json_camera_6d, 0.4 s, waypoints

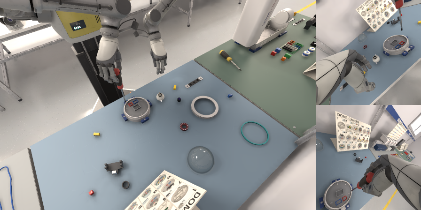R -166 -117 645, 6 60 80, -30 77 -56, 26, tips 15 28 134, 25 70 135, 7 70 135, -11 65 132. L -4 -204 879, -1 60 80, -41 -73 55, 44, tips 14 -21 134, 26 -81 135, 7 -81 136, -11 -44 71. Base. Camera 705, -4 -59 -81
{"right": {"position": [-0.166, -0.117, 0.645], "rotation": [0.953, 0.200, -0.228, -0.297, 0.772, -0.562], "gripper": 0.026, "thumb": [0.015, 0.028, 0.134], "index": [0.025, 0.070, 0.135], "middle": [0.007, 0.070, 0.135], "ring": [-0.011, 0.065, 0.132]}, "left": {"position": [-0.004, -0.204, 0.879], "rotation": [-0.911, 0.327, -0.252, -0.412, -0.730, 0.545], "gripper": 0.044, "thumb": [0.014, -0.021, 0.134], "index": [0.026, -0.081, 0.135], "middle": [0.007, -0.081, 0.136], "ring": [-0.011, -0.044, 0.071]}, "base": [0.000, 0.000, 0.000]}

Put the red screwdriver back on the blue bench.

{"right": {"position": [-0.132, -0.138, 0.664], "rotation": [0.909, -0.292, -0.298, 0.064, 0.804, -0.592], "gripper": 0.011, "thumb": [0.014, 0.047, 0.129], "index": [0.023, 0.057, 0.132], "middle": [0.007, 0.066, 0.134], "ring": [-0.011, 0.065, 0.132]}, "left": {"position": [0.049, -0.251, 0.819], "rotation": [-0.849, 0.217, -0.482, -0.480, -0.701, 0.528], "gripper": 0.044, "thumb": [0.014, -0.021, 0.134], "index": [0.026, -0.080, 0.135], "middle": [0.007, -0.080, 0.135], "ring": [-0.011, -0.044, 0.071]}, "base": [0.000, 0.000, 0.000]}
